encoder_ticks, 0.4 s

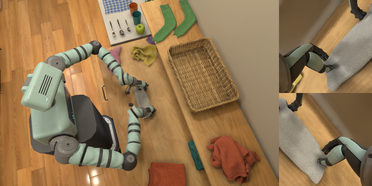R joints 68 41 -80 99 48 -75 103, 535 -74 824, 7 1 -100, 99 14 8, 24, tips 13 19 105, 17 57 106, 3 55 106. L joints 60 44 -70 101 44 -75 94, 540 105 824, 10 -1 -100, -98 14 -10, 22, tips 13 -20 105, 18 -54 106, 3 -56 105. Torso joints 249. Base. Camera 399 -444 2130, 8 37 -93, 96 -28 -4
2827,2517,1140,3178,2590,1198,3215,24,13,19,105,17,57,106,3,55,106,2728,2551,1252,3199,2553,1199,3119,22,13,-20,105,18,-54,106,3,-56,105,249,0,0,2048

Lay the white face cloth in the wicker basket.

2830,2510,1141,3159,2599,1208,3200,8,13,27,104,17,47,105,3,46,105,2735,2547,1252,3181,2571,1210,3103,7,13,-26,105,18,-43,106,3,-47,106,248,0,0,2048
